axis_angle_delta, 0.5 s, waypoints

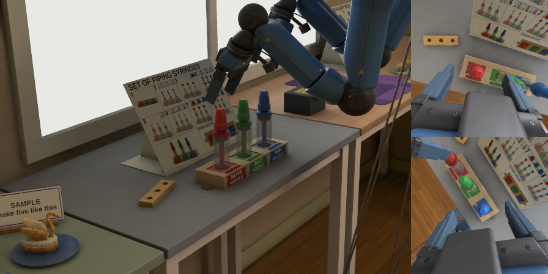R 431 139 1155, 17 41 -90, 92 -40 -1, 94. L 428 351 1109, 44 5 -90, 12 -99 0, 94. Base. Camera -553 1668 1554, 59 -74 -33, -79 -61 -3

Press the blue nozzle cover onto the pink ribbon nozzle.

right position: 0.0 0.0 0.0; rotation: -0.72 -0.66 0.21 0.5; gripper: 9.4
left position: 0.0 0.0 3.9; rotation: 0.29 -0.95 0.08 4.8
base: 0.0 0.0 0.0
